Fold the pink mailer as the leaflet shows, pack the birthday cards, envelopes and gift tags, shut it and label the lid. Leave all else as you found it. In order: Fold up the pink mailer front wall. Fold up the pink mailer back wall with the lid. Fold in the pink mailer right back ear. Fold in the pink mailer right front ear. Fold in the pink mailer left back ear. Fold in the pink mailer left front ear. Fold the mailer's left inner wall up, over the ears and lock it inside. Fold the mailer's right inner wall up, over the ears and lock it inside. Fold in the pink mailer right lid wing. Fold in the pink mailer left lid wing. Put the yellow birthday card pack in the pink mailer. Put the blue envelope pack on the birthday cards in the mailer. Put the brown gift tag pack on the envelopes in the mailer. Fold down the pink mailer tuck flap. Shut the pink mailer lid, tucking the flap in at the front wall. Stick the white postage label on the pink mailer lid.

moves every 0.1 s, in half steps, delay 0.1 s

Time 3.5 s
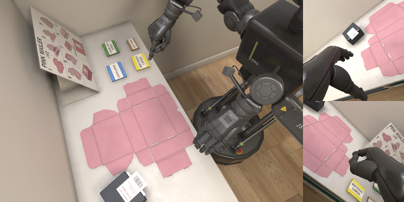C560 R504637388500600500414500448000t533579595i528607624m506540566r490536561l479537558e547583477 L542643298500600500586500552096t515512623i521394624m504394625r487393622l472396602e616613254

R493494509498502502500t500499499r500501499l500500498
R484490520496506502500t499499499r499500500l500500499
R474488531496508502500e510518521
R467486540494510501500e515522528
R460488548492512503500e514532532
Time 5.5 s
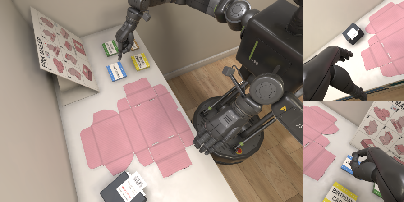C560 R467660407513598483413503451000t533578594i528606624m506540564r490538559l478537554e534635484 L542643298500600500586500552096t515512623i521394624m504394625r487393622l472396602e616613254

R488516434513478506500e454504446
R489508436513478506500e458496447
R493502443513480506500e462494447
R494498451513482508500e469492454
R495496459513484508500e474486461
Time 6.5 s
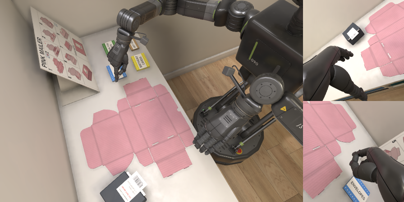C560 R462663384507600506430509429000t533578594i528606624m506540564r490538559l478537554e517634462 L542643298500600500586500552096t515512623i521394624m504394625r487393622l472396602e616613254

hold
hold
R504496498
R504508498500500502500 L494506497t500499500i500501500r500503500l500502501
R504540500 L473524489502500498500t500491502i500505501m500503500
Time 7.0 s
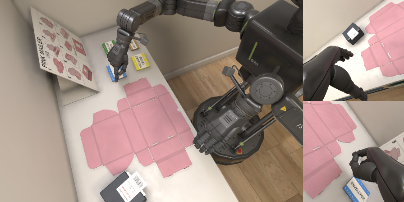C560 R462664384507600506430509429000t533578594i528606624m506540564r490538559l478537554e517633461 L542643298500600500586500552096t515512623i521394624m504394625r487393622l472396602e616614254

R504568500 L454542482502500496500t500497501i500503501m500504500r500503500l500502501
R502578498 L446548480502500496500t500497501i500503501m500505500r500503500l500501501
R504564498 L446548480502500496500t500493501i500505501m500501500r500506500l500504502
R504534500 L448548482t500499500i500501500m500501500r500501500l500498499
L448548480502500498500t500497499i500504499m500505500r500505500l500501501e472520513
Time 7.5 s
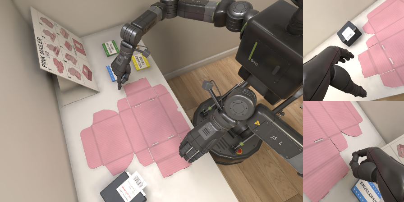C560 R462680384506600506430509429000t533578594i528606624m506540564r490538559l478537554e518639463 L529655294504600502585495552088t515503625i521401626m504398625r488400622l472400605e610619256

L448546480502500498500t500498499r500505500l500502501
L448546480502500498500i500504500m500505500l501508504
L446548480502500496500t500496500i500505500m500505500r500505500
R502498498 L446548480t500494500i500506500m500505500r500505500l500507503
L448546482502498498500i500505500m500505500r500505500l500504501
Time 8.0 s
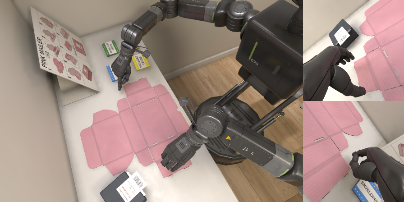C560 R462681384506600506430509429000t533578594i528606624m506540564r490538559l478537554e518639464 L514668289508600505585491551078t515500624i521407625m504406625r488407622l473405607e602626260

L448546482502498498500t500495500i500506500m500505500r500505500l500504501
R504496500 L448546480502500498500t500496500m500505500r500505500l500503501
L456540483500500498500m500505500r500503500
L477520489t500492500i500504500m500502500
L496502498t500499500i500501500m500501500l500501500
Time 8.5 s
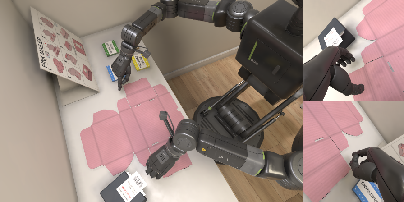C560 R462681384506600506430509429000t533578594i528606624m506540564r490538559l478537554e518639464 L501680285511599506585487552063t515493624i521414625m504413625r488414622l472411609e592632267

Li500499500m500501500
hold
Li500499500
hold
R502496498
L504496500
hold
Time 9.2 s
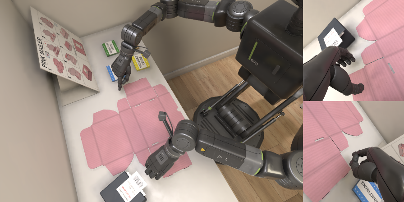C560 R462680384506600506430509429000t533578594i528606624m506540564r490538559l478537554e518639464 L501680285510599506585488552062t515492624i521414625m504414625r488414622l472412609e592632268

hold
hold
R508514503 L506514503e500502500
R511530505 L509532507e502510498
R509534507 L511534505
R506524503 L508526501
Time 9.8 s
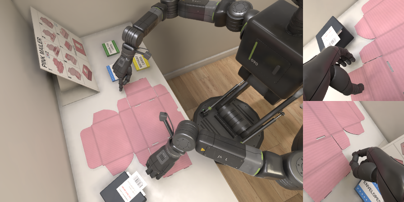C560 R463685385506600506430509429000t533578594i528606624m506540564r490538559l478537554e519640465 L502684286510599506585488552062t515492624i521414625m504414625r488414622l472412609e593634267

R506512501 L506514501
hold
R502498500
R502498500
hold
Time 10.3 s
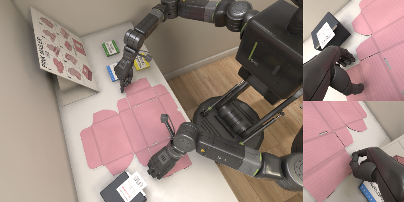C560 R464688385506600506430509429000t533578594i528606624m506540564r490538559l478537554e520641465 L502687286510599506585488552062t515492624i521414625m504414625r488414622l472412609e593635267

R502502498 L502500498
R502504500 L502504498
hold
L502502500
R502500498i501504497
Ri501504497
R504500500i501505496 L504502500
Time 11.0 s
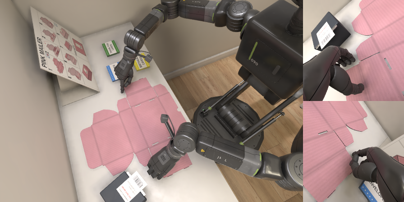C560 R464688385506600506430508429000t533578594i528607624m506540564r490538559l478537554e520641465 L502688286510599506585489552062t515492624i521415625m504415625r488414622l472412609e593635267

R514496504 L516500504
R525494509i501505495 L527496509
R539492515 L540496517
R548492520i500499501 L550496522
R552496522i499497502 L552496522
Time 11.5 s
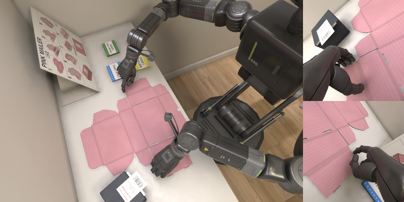C560 R468688387506600506430509429000t533578594i529612619m506540564r490538559l478537554e522640469 L507687288510599506585488552062t515492624i521414625m504414625r488414622l472412609e596636264

R550498522 L550498520e524496483
R540498517i500499501 L540500517
R529498509 L531500512
R516498504 L517500506
hold
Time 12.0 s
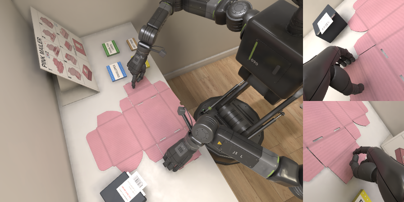C560 R479688392506600506430508429000t533578594i529610621m506540564r490538559l478537554e528638477 L518687293510599506585489552063t515492624i521414625m504413625r488414622l472412609e602635260

R502498500 Lm499503500
hold
R502494498 L504496500m499504500
R501472494500496500500 L502476504500502500500i500501500
R500452486500492500500 L501452510500504504500t500499500m500501500r500502500l500502500
R505452476502486500500 L509448529497506508500m500501500r500501500l500501500
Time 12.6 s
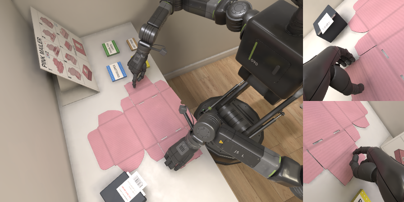C560 R479683391506600506432508427000t533578594i529610621m506540564r490538559l478537554e527637476 L518683294509599505586489551061t515492624i521415625m504416625r488414622l472412609e602633260

R514466465504480500500e479494473 L522462549495508511500t500498500i500502500r500502500l500502500
R523482458504472498500 L532476568492512517500t500495500i500503500m500502500
R528492451504466498500 L541484579492516519500t500498500m500502500r500502500l500502500
R530500449504464498500 L544490588492518519500t500495500i500503500r500502500e491500505
R530498449502466498500 L544490588492516519500t500490500i500506500m500504500r500503500l500502500e483498510
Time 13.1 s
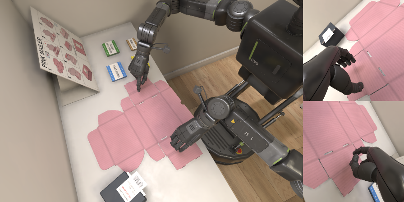C560 R484679381505599511450512414000t533578594i529610621m506540564r490538559l478537554e522637470 L525677309496600499591504542056t515488624i521418625m504417625r488416622l472415609e602632260

R530498449502466498500 L544492588491514521500t500499500i500501500m500501500e471502521
R530498449504464498500 L544498588489512521500t500494500i500504500m500503500r500503500l500503500e462510528
R530498451504464500500 L542506586489506523500t500503500i501500500l500502500e449518542
R530498451504466500500 L540516585491500525500t499500500i500502500m500503500r500502500l500502500e437526557
R530498451504466498500 L538526587491496525500t500502500r500502500l500502500e427536576
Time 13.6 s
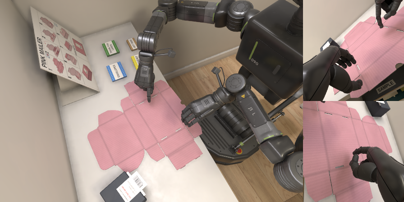C560 R491679368501599515480515403000t533578594i529610621m506540564r490538559l478537554e516639458 L535677332475597491591526532046t515483624i521422625m504421625r488420622l472419609e594634266

R528496453502468498500 L535526581489494525500e427538588
R520498470502480498500 L524516551494494517500e454526563
Le483510524
R504496498500498500500 L502500498
R504498498
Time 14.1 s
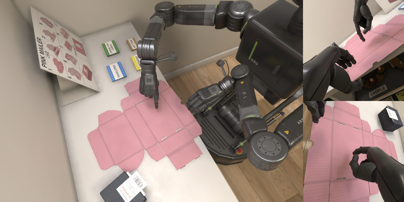C560 R495679360500598517499517402000t533578594i529610621m506540564r490538559l478537554e512640449 L541681345462591485585541534046t515484624i521423625m504422625r488422622l472420609e580640282

hold
R502498500 L502498500
hold
R480496502498508500500
R437492505498522502500
R412490508496532502500
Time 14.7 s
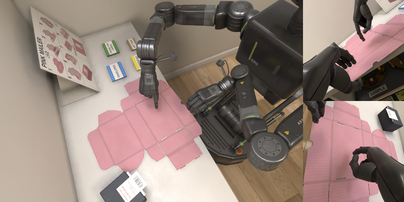C560 R492679360501599516495516401000t533578594i529610621m506540564r490538559l478537554e512641449 L541681345462591485585541534046t515484624i521423625m504422625r488422622l472420609e580641282

R410490508494534501500
R422496509494536501500
R434500510496536504500e500494500
R444504512498536504500
R452506512496536504500
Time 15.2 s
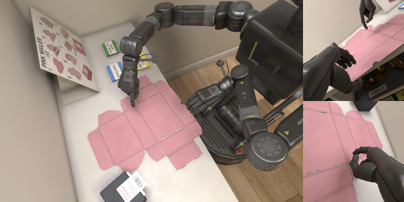C560 R472678363504599512467512406000t533578594i529610621m506540564r490538559l478537554e512640448 L540681345462591485585541534046t515484624i521423625m504422625r488422622l472420609e580640282

R458512513496538504500
R460510513496536504500
R469506508498528502500
R485502504498514502500
hold
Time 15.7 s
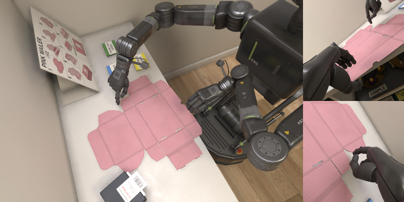C560 R460681366505600507439509421000t533578594i529610621m506540564r490538559l478537554e512641448 L540681345462591485585541534046t515484624i521423625m504422625r488422622l472420609e580640282

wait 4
R504498498
hold
hold
hold
R504514500
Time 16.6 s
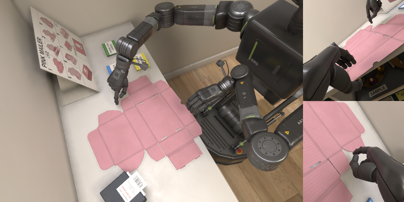C560 R460681366505600506438508422000t533578594i529610621m506540564r490538559l478537554e512641448 L540681345462591485585541534046t515484624i521423625m504422625r488422622l472420609e580640282

R504528500
R504532500
R504524500
R512512501
R520502504
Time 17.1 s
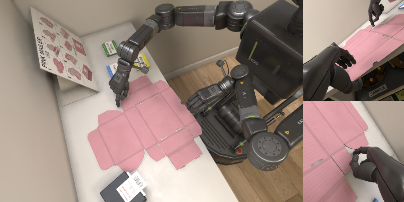C560 R460688366505600506438508422000t533578594i529610621m506540564r490538559l478537554e513643449 L540681345462591485585541534046t515484624i521423625m504422625r488422622l472420609e580640282

R523496509
R524496515
R526498519
R528498521
R528498519e509490525
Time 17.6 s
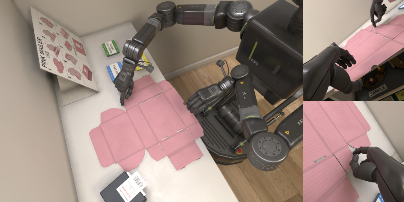C560 R465688369504600506438508422000t533578594i529610621m506540564r490538559l478537554e515644454 L541681345462591485585541534046t515484624i521423625m504422625r488422622l472420609e580640282

R528498517
R525496513i500499500
R519498512
hold
hold
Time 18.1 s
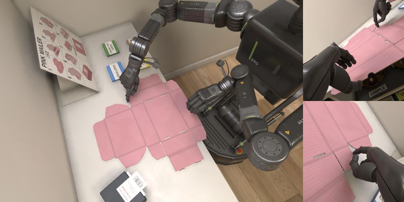C560 R471688373504600506438508422000t533578594i529610621m506540564r490538559l478537554e517642460 L541681345462591485585541534046t515484624i521423625m504422625r488422622l472420609e580640282

Ri500499501
hold
R504492498
R504474498502498500500 L504498496500504500500
R505454495502496500500 L505498493500508500500
R513452489502488500500
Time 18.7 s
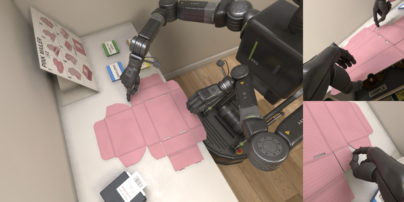C560 R472687374505600507438508422000t533578594i529609622m506540564r490538559l478537554e517641460 L541681345462591486585540533046t515484624i521423625m504422625r488422622l472420609e581640281

R526466485502480498500i500501499 L504498496
R539480480504474498500 L504498500
R547490475504468498500
R552496472504464498500
R553498474504464498500
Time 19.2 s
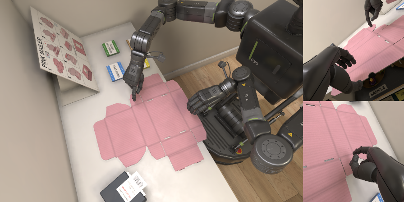C560 R480679369504599511457511410000t533578594i529610621m506540564r490538559l478537554e515640457 L541681345462591487586540531046t515484624i521423625m504422625r488422622l472420609e582640280

R555496474506464499500
R553496474506464499500
R553498474504464498500
R551498476504466496500
R532496486504480498500e492494481
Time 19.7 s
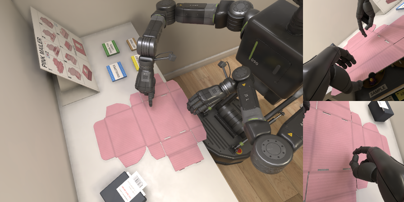C560 R492679363501599516486516402000t533578594i529610621m506540564r490538559l478537554e513641452 L541681344462591487586540531046t515484624i521423625m504422625r488422622l472420609e582640280

R513496493
R502498500500500500500
hold
hold
R504516498 L502520498497500510500
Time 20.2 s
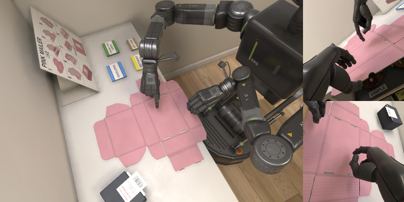C560 R496679361500598518495518402000t533578594i529610621m506540564r490538559l478537554e513640450 L541681345462591487586540531046t515484624i521423625m504422625r488422622l472420609e582640280

R506532499 L500542498494500519500
R506536501 L493548495494500517500
R504528500 L483534492495500511500
R502524500 L477516489e502496496
R502520500 L475498487e503484492
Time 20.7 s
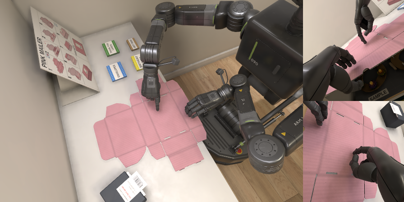C560 R496687361500599517495517402000t533578594i529610621m506540564r490538559l478537554e513643451 L538690343452586483581551528046t515484624i521423625m504422625r488422622l472420609e582644281

R504520502i500500501 L479480489502500498500e503478488
Ri499499501 L485468492503502492500
R502518500i499500501 L481456490506502485500t500497500
L475448489509504477500t500495500
R504516500 L463448486511504471500t501492500
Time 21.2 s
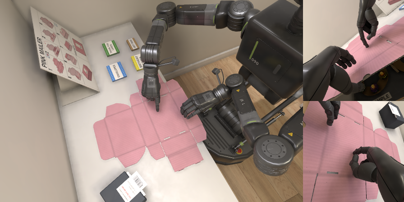C560 R496687361500599514495514401000t533578594i529611621m506540564r490538559l478537554e514644452 L533685341457589485584546529051t514489625i521423625m504422625r488422622l472420609e583639278

Ri501500500 L452452482512504469500t503490500e512454481
L442466479511504471500t503489499e508462487
Ri502499500 L438480477509506471500t504488499e502474496
L440498477509504471500t504488499e498488502
R506514501508498499500i503496501 L444508477509504475500
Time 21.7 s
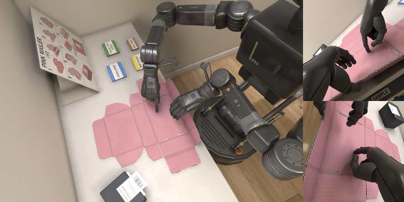C560 R496688361500599513494513401000t533578594i527615620m506540564r490538559l478537554e514644452 L522677337482598494594519528049t513487624i521423625m504422625r488422622l472420609e586630274

Ri503494502 L452520482509502479500t505489499
Ri503493502 L460526483506500483500
R508512501i503491503 L477518491t504492499
Ri503491503 L492508497502500498500t504493500
Ri504492503
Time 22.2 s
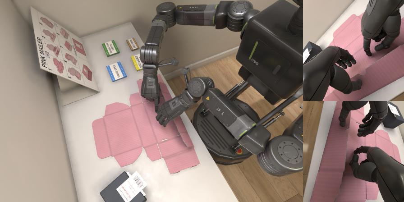C560 R496688360500599513494513401000t533578594i528614619m506540564r490538559l478537554e514644452 L511681333500600499596500527044t515482624i521423625m504422625r488422622l472420609e584631276

Ri504492503 Lt503493500
Ri504491503 L504500502t502497500i500503500m500503500r500503500l500503500
Ri504491503 L523496509t501496500i500502500m500501500r500506500l500506500
Ri503490503 L543492515t501493499i500503500m500502500
L548496518
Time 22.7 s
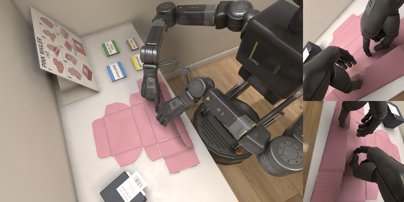C560 R496688360500599513494513401000t533578594i529613620m506540564r490538559l478537554e514644452 L513681334500600500596500527041t515481624i521425625m504424625r488425622l472423609e584631276

L543504515t500494499i500503500m500502500r500503500l500502500e505496495
L535510512t500494499i500503499m500502499r500503500l500502500
R505508505i503490504 L529512509t500494499i500504499m500503499l500503500
R501484510506498499500 L525514507t500493499i500504499m500503499r500502500
R492460515502498500500i502489504 L523514507t500494499i500503500
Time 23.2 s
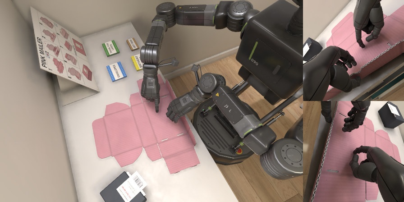C560 R496688360500599513494513401000t533578594i530613620m506540564r490538559l478537554e514644452 L522682338500600500596500527030t515473623i521429624m504427625r488430622l472428609e585631274

R473452527492500501500i499494502 L524512505t500493499i500503500m500503500r500502500l500502500
R453464539482500500500i497504499 L522512505t501494499i500504500m500503500r500502500l500502500
R437484553472502497500i497507498 L514508504t501494499i500505500m500504500r500503500l500503500
R424496562466504496500 Lt499507502i500498501m500500501
R420502565464504498500e530504552 Lt499504503i500502501m500503501r500505500l500505500
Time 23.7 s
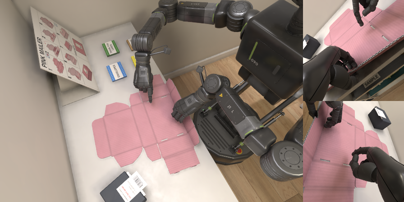C560 R487680368501600501494501400000t533578594i529607622m506540564r490538559l478537554e518642461 L527686339500600500596500527015t516464622i521435624m504431624r488433622l472431609e586634274

R418504565464504500500 Lm500503501r500505500l500505500
R423506557466504500500 Lt500498501i500504500m500505500r500505500l500505500
R430510548466502498500 Lt500495500i500505500m500505500r500505500l500505500
R438520533468500498500 Lt500495500i500505500m500505500r500505500l500505500
R448530512474496497500 Lt500495500i500505500m500505500r500505500l501505500
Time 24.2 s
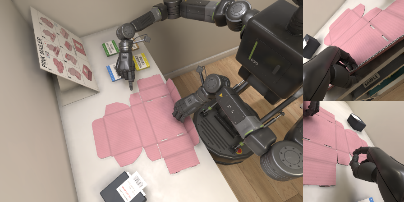C560 R465681384503595469490469405000t533578594i529609622m506540564r490538559l478537554e524646470 L527686339500600500596500527014t515467625i521438625m504436625r488440622l472438609e586634273

R455538493478494497500 Lt500495500i500505500m500505500r500505500l501506500
R464540482480494498500 Lt500499500i500501500m500505500r500505500l500505500
R482528486488496499500 Lt500501500m500505500r499500500l500504500
Lm500503500
R502496498500500502500 Lt501486496i500508498m500502499r500502499
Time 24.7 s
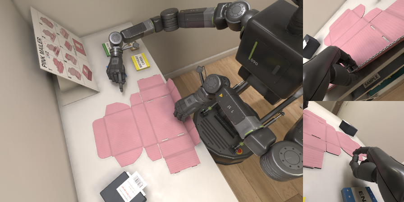C560 R454690382507587451493451413000t533578594i529609622m506540564r490538559l478537554e520655458 L527686339500600500596500527005t515463625i521442626m504443626r488446622l472446609e586634273

Lt502475490i500513495m501504497
Lt503470486i499516493m501507496r501504498
Lt503474487i499516493m501508496r501504498
hold
hold
